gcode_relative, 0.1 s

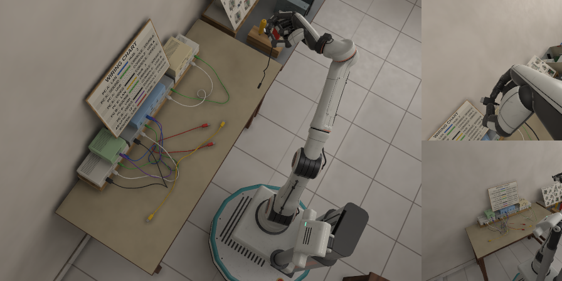R 464 -416 603, 77 55 -32, 58 -81 0, 5, tips 25 46 154, 26 82 157, 10 64 89, -15 61 79, -32 60 72. Base. Camera 233 501 1973, 13 -31 -94, -85 -52 6

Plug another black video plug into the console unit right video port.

G91 G1 X0.0 Y0.0 Z0.0 A0.0 B0.0 C0.0 S0.0
